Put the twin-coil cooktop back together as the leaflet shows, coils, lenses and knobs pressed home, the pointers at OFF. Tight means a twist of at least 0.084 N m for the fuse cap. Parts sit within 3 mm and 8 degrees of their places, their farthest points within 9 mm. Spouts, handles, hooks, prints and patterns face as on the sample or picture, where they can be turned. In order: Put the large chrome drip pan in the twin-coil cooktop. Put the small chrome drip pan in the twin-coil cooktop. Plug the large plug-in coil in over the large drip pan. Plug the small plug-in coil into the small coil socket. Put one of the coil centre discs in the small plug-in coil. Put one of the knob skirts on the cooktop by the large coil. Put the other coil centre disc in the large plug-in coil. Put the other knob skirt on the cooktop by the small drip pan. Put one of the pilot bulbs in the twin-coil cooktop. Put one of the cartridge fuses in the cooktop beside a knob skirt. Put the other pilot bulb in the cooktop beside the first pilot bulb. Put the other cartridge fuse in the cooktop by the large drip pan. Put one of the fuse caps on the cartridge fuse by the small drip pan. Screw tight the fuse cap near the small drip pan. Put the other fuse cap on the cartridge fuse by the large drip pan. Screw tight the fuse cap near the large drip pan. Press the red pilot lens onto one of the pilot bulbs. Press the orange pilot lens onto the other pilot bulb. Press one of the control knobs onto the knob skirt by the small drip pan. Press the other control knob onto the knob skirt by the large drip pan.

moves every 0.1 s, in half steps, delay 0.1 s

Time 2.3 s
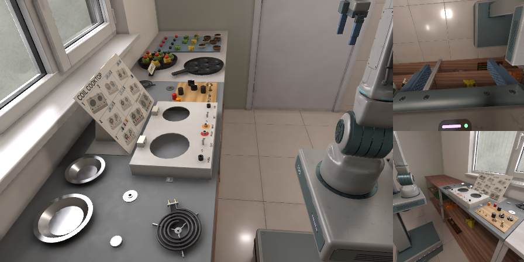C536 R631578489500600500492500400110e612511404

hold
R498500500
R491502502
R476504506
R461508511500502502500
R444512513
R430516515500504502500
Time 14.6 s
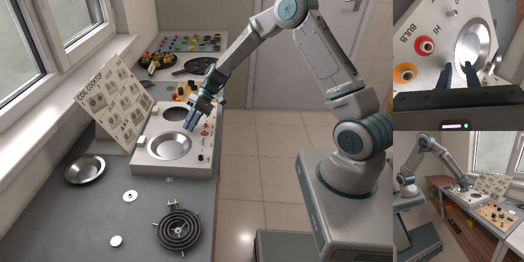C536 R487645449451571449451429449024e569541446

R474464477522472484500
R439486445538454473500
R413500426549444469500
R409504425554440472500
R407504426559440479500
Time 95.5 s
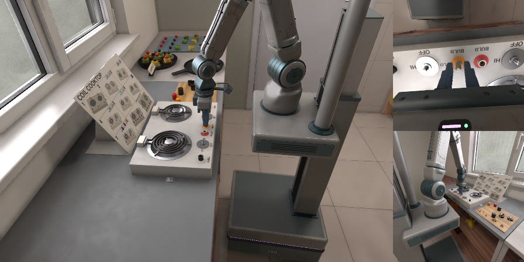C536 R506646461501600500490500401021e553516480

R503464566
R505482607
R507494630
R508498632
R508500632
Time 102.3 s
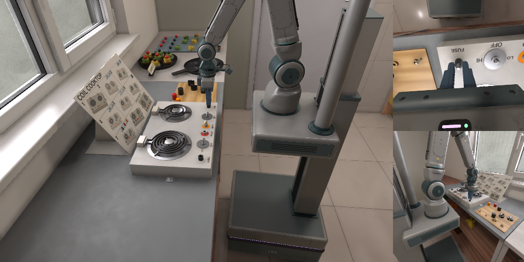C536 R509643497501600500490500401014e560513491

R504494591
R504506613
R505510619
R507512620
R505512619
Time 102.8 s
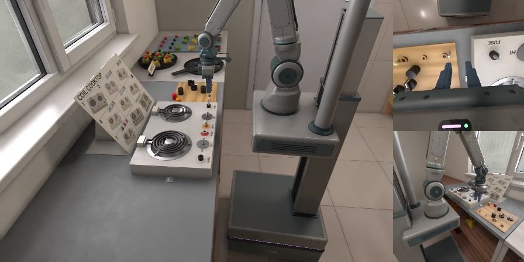C536 R510641520501600499490499401025e559513497

R505510619
R505512617
R506514613
R506518601
R503526568
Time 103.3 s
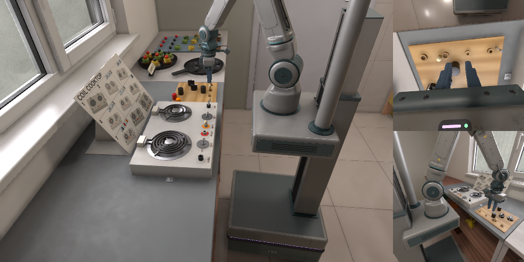C536 R511644551501600499490499401025e550518510

R502532533
R500524508
hold
hold
hold
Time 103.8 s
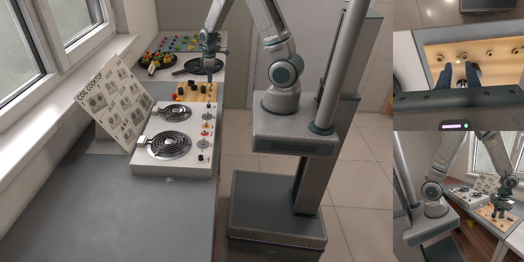C536 R512650560501600499490499401025e546523517

R500516502
R500534502
R500542500
R500534500
R502520500
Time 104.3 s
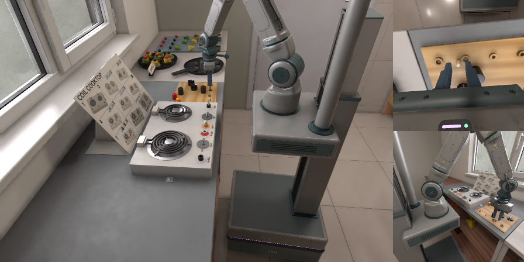C536 R512655561501600500490500401025e543525520

hold
hold
R500498498500500500484
hold
hold
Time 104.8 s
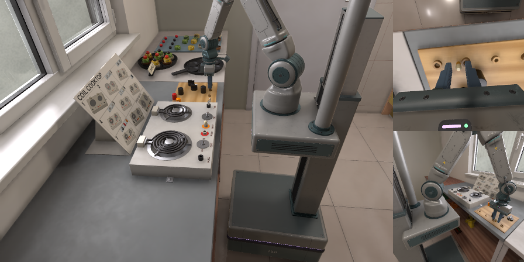C536 R512658560501600500490500401013e541526521

hold
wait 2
R498478498
R498454489
R497432463
R495422432
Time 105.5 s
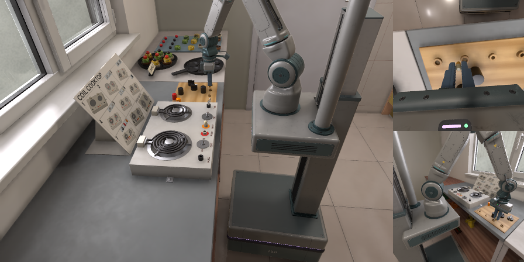C536 R512653560500600500490500401011e544524518

R493420411
R493426401500500500500
R493442393
R492458384
R491472380
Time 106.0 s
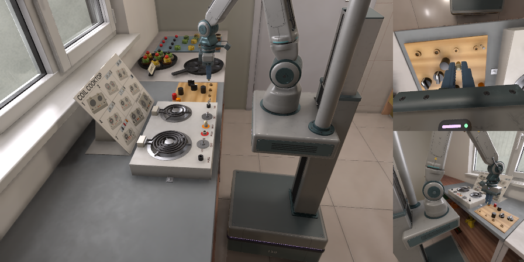C536 R510634537500600500490500401011e561513500

R492482378
R490490376
R490496374
R490500374
R492502376
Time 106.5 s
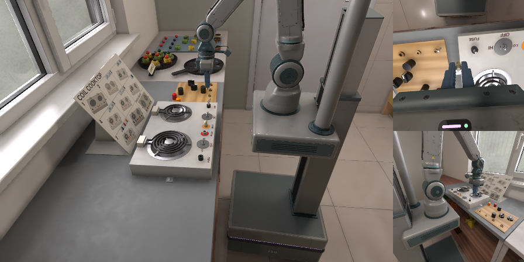C536 R508630504500600501490501401011e571511492

R492506376
R490508376
R490514376
R490520378
R490528384
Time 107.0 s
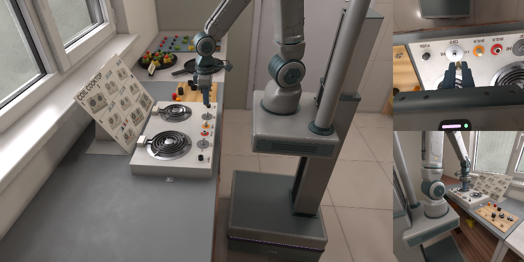C536 R506631472500600501490501401011e567511486

R490536394
R494542429
R496540467
R500524492
hold
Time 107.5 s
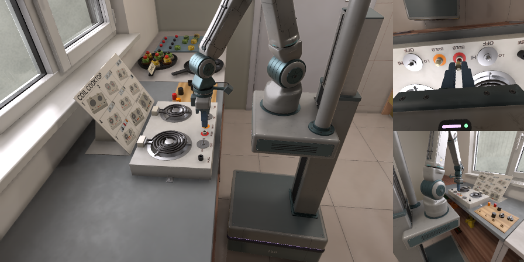C536 R504641449501600501490501401011e554515478

R500500500
hold
hold
R500506502
R500514502
R498516502
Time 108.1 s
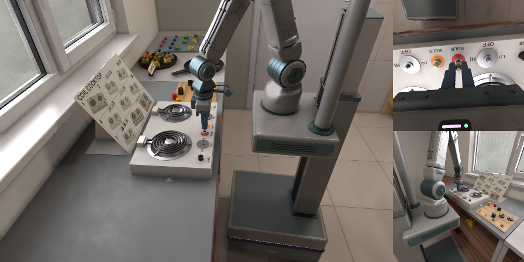C536 R504643449500600500490500401011e553516478

R498514500
R500508500
hold
R500504500500500498500
hold
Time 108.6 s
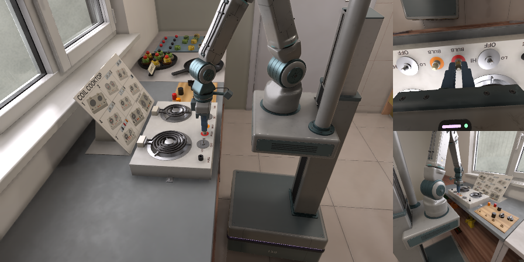C536 R504644449500600500490500401011e551517477

hold
R500512500
R500520500
R500518502
hold
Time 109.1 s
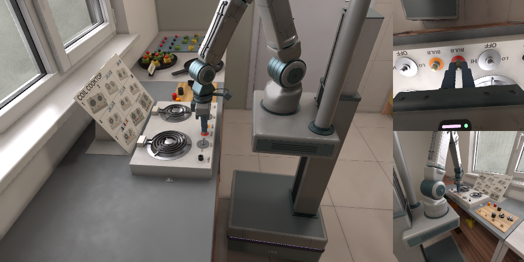C536 R504646449501600500490500401011e550517477

hold
R502514500
R502516500
R500516500
hold
